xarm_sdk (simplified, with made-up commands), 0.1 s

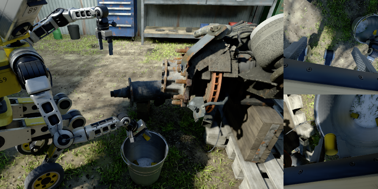R 461 -461 328, 56 -26 -79, -71 33 -62, 28. L 461 -68 742, 0 0 -100, 0 -100 0, 110. Camera 5 -991 1096, 51 65 -56, 78 -62 0
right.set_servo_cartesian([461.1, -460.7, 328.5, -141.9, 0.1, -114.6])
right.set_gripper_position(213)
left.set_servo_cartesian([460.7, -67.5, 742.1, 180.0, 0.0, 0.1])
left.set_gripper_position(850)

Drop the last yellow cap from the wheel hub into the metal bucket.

right.set_servo_cartesian([456.5, -461.9, 294.3, -148.5, 0.2, -114.7])
right.set_gripper_position(0)
left.set_servo_cartesian([460.7, -67.7, 741.9, 180.0, 0.0, 0.0])
